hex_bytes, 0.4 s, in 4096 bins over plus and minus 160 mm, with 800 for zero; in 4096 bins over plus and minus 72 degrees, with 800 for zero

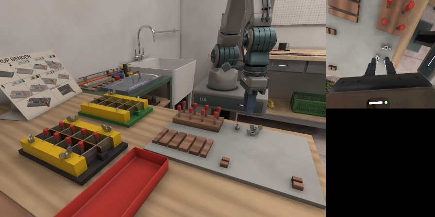R 282 266 581, 0 100 1, 12 -1 99, 27. Base. Camera 371, -1 40 92, 100 3 0

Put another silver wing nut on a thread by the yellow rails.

6EE78F9FC800800800C23800800800
